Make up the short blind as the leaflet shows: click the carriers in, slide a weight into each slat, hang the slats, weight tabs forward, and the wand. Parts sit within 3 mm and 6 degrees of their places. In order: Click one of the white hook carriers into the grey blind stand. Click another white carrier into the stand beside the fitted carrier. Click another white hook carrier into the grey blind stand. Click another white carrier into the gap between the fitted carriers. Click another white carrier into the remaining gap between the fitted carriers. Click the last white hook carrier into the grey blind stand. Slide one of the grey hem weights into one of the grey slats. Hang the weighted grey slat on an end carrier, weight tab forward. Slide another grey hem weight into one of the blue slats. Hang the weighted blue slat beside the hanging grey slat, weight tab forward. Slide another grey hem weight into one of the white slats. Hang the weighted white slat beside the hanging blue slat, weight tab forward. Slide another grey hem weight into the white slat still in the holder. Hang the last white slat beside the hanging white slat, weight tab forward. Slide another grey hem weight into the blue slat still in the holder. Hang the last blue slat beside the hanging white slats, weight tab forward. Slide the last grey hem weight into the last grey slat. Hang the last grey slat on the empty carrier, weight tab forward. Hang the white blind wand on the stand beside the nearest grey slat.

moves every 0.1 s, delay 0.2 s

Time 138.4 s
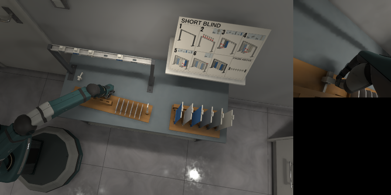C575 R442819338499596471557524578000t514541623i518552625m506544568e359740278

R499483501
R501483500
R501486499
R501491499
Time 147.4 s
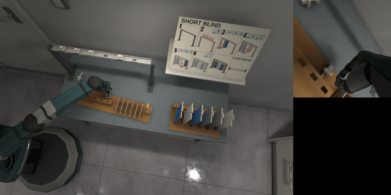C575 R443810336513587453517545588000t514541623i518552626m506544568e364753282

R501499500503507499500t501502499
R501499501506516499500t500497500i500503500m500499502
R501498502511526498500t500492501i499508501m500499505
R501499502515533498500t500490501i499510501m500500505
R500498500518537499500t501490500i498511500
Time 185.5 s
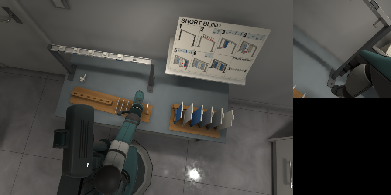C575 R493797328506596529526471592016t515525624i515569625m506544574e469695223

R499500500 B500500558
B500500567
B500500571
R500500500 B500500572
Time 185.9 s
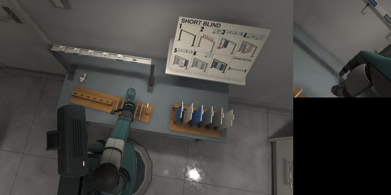C575 R477797333503596529515471595016t515525624i515569625m506544574e467695225

B500500570
B500500564
B500500554
B500500542
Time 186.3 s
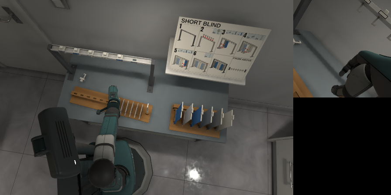C575 R451797336496596529494471595016t515525624i515569625m506544574e463695229

B500500528
R501499500 B500500512
hold
R501500500501500500500
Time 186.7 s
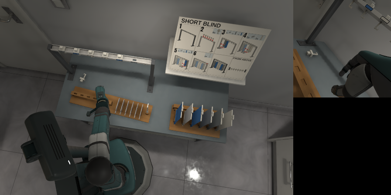C575 R434797335493596528481471594016t515525624i515569625m506544574e461695230

hold
hold
hold
R493503504500496497500
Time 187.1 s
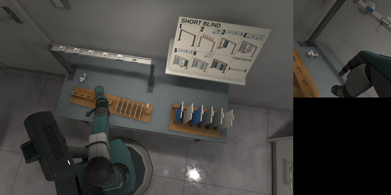C575 R434797335493595529481470594016t515525624i515569625m506544574e461695230

R484506510501491493500
R474510516501486488500
R467512519501482485500
R461514522502479483500
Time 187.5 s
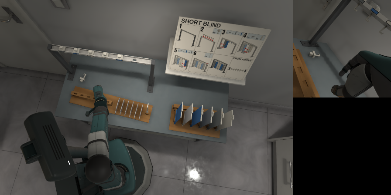C575 R430799338497596529471471591016t515525624i515569625m506544574e458697236

R457515525503478482500
R455516525504477482500
R455517524505477482500
R457516522505478483500
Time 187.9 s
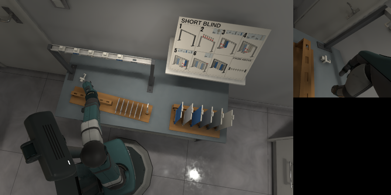C575 R414805348512593534438480576016t515525624i515569625m506544574e450703250

R461514520504481485500
R467511517504484487500
R473510514504487490500
R480507509503490493500
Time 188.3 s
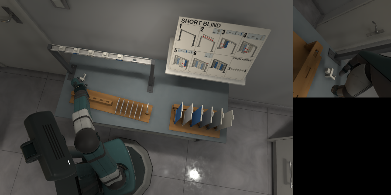C575 R399810357522587544417493555016t515525624i515569625m506544574e443709259

R487505506502493495500
R493502503
hold
hold
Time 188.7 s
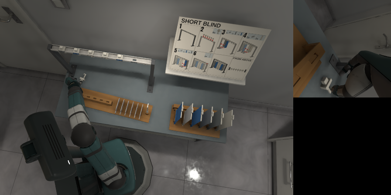C575 R390814362525582551409502541016t515525624i515569625m506544574e438715264

hold
hold
R501508502
R503517504501500500500
R503521505
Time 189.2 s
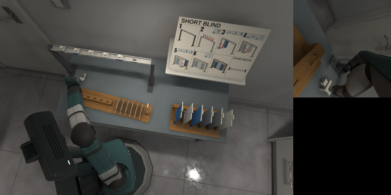C575 R390814362525582552409501541016t515525624i515569625m506544574e437715265

R503520505501500500500
R503516504
R502512503
R502510503500500500500
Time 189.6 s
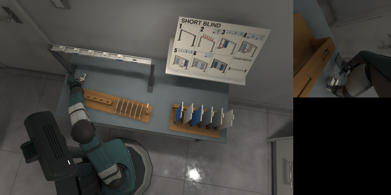C575 R391822364525581552409501541016t515525624i515569625m506544574e436719268

R502509503
hold
R500502500
hold
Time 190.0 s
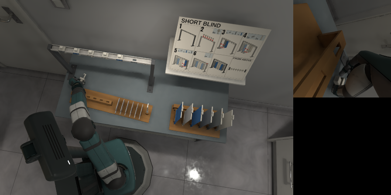C575 R392826366526581553409502542016t515525624i515569625m506544574e435721271

Rt500505500i500496500
hold
Rt500505500i500496500
Rt500504500i500495500
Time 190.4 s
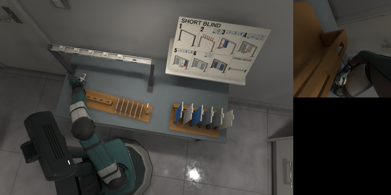C575 R392827366526581553409502542013t515527624i515567625m506544574e435722271

Rt500504500
Rt500504500i500495500
Rt500502500
Rt500503499i500495499m500500499
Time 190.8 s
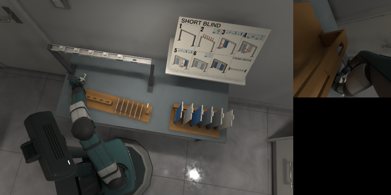C575 R392827366526581553409502542006t515532625i515562626m506544574e435722271

Rt500506498i501493497m500500497
hold
R500496500m500500497
R500489500i501493498m500500497
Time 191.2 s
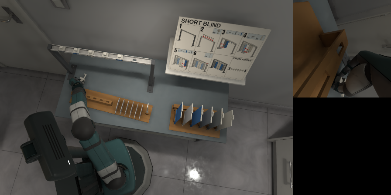C575 R392827366526581553409502542006t515532624i515562626m506544572e435722271

R500482500m500500497
R501479500500500500500m500500497
R501474500
R500468499m500500497
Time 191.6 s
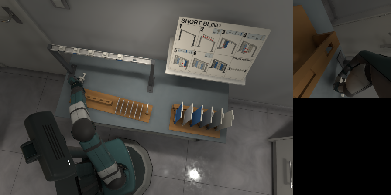C575 R392822366525581553409501542006t515532624i515562625m506544569e436720270

R500468500
R500476500
R501486500m500500498
R500494500
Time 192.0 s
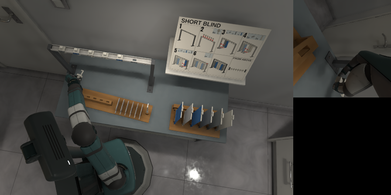C575 R392809366525581553409501542006t515532624i515562625m506544566e439714265

hold
R500500500
hold
R505495500500502501500
R512487499499505503500
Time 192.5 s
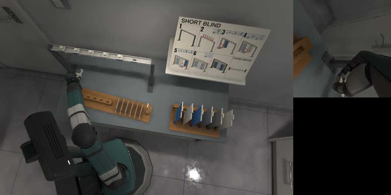C575 R392807366526581553409502542006t515532624i515562625m506544564e439713263

R522476498497509506500
R531467497496514508500
R537459496495517510500
R541455495495518511500
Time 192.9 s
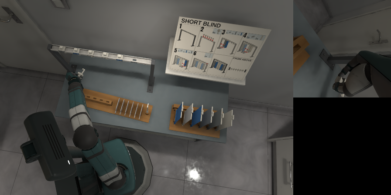C575 R398800365525584548414497551006t515532624i515562625m506544564e445708258

R543452494495519512500
R544452492495520512500
R544452491495520512500
R543453490496520512500
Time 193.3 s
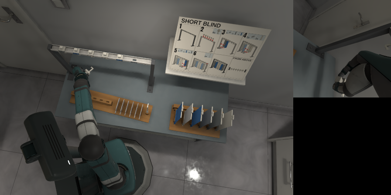C575 R415781362521591535432488572006t515532624i515562625m506544564e454700246

R543453489496520512500
R543452487497520513500
R544453487498521513500
R546455488498522513500
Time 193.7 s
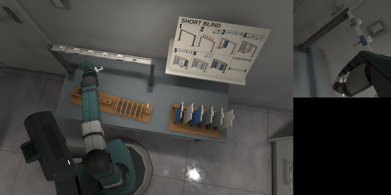C575 R430763358513596525455484588006t515532624i515562625m506544564e459697237

R550460491500523514500
R555466494503524514500
R560473496505524513500
R564481499507524512500
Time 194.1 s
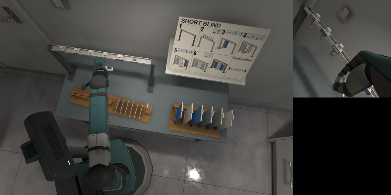C575 R451743353498598521494479598006t515532624i515562625m506544564e463695225

R566489500508523511500
R567493499510523510500
R566496498511521509500
R564499496511520508500
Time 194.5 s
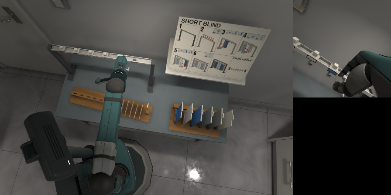C575 R473735353490595531528473592006t515532624i515562625m506544564e464694221

R558501496510517506500
R549502495508514505500
R538503495506511503500
R528503496505508502500
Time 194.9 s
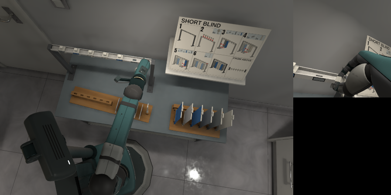C575 R501734353490586549559465573006t515532624i515562625m506544564e465694220

R518501497
R508501499501502500500
hold
hold
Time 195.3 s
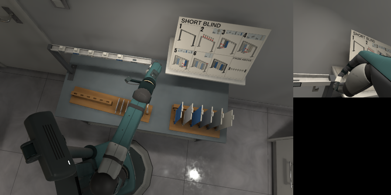C575 R510734352492583555566463565006t515532624i515562625m506544564e466694220

R501500499
hold
hold
hold
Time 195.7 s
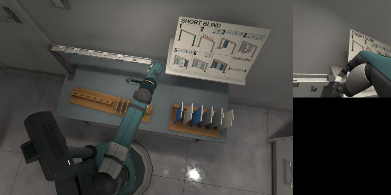C575 R511735352492583555567463565006t515532624i515562625m506544564e466694220

hold
B500500497
B500500486
B500500470
R502500499 B500500455
B500500443
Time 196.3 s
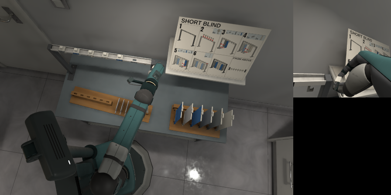C575 R514735350493583555568463563006t515532624i515562625m506544564e466694220

R501500499 B500500434
B500500428
B500500427
B500500430
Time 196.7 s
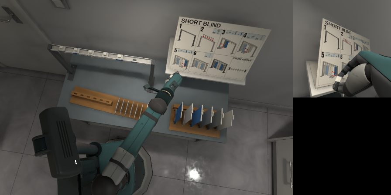C575 R538735336503583556578463550006t515532624i515562625m506544564e467694217

B500500437
B500500446
B500500458
R500499500 B500500472
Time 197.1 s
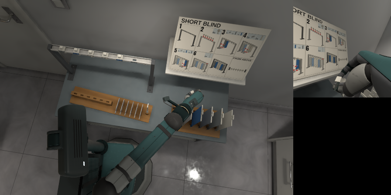C575 R564735314515583554587463532006t515532624i515562625m506544564e468694213

B500500487
R499500501 B496500498
B489500501
B480500501
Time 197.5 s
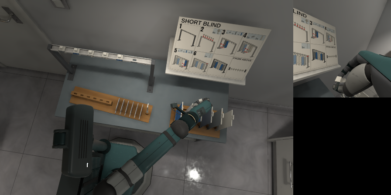C575 R569735308518583553589463527006t515532624i515562625m506544564e469694212

B472500501
B463500501
B456500501
B450500500
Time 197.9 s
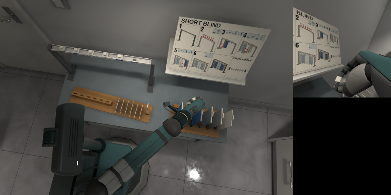C575 R557735310518583553589463528006t515532624i515562625m506544564e457694214

B444500500
B438500500
B434500501
B432500501
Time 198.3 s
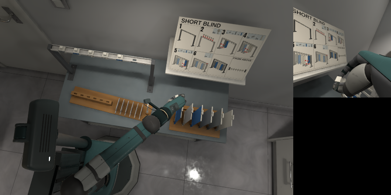C575 R533735313518583553589463528006t515532624i515562625m506544564e433694217

B430500501
B428500500
B428500500
B430500501
